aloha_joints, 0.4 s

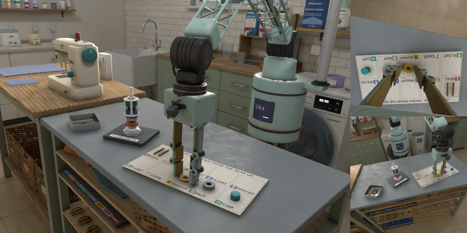R joints -17 60 65 0 55 14, 986 290 36, 0 0 -100, 5 -100 0, 51. Torso joints 147. Camera 1529 843 477, -63 -70 -33, -75 66 3
[-0.295, 1.055, 1.127, -0.001, 0.956, 0.243, 0.29, 0.147]

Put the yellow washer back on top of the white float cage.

[-0.295, 1.056, 1.125, -0.001, 0.958, 0.243, 0.13, 0.147]
